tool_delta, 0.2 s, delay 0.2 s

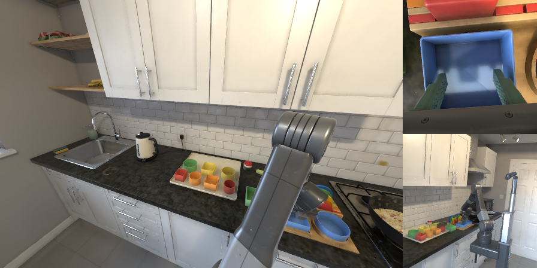R 455 639 453, 12 94 33, 94 0 -33, 66. Base. Camera 691, 0 40 92, 100 0 0

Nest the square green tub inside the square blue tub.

R513489476500498500500 B500500500
